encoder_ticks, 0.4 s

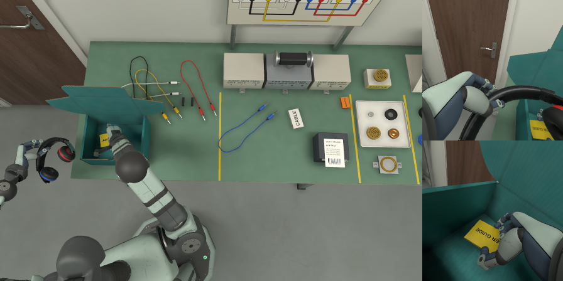R joints 137 -9 12 109 -1 15 35, 555 -45 41, 7 42 -91, 98 -20 -2, 31, tips 13 10 92, 13 71 92, 5 37 53, -9 36 47. L joints 134 57 50 116 21 8 3, 563 142 205, 22 -80 -56, -96 -26 -1, 12, tips 13 -24 104, 17 -48 105, 3 -48 105, -10 -46 102. Torso joints 669. Base. Camera 64 -295 1260, 25 -11 -96, -41 -91 0
3611,1944,2185,3287,2037,2222,2445,31,13,10,92,13,71,92,5,37,53,-9,36,47,3568,2702,2622,3363,2289,2140,2087,12,13,-24,104,17,-48,105,3,-48,105,-10,-46,102,669,0,0,2048

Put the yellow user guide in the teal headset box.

3547,1934,2177,3272,2040,2272,2442,16,13,22,90,14,58,89,5,37,53,-9,36,48,3570,2702,2622,3363,2292,2138,2089,0,17,-59,86,16,-27,94,4,-42,103,-10,-40,100,668,0,0,2048
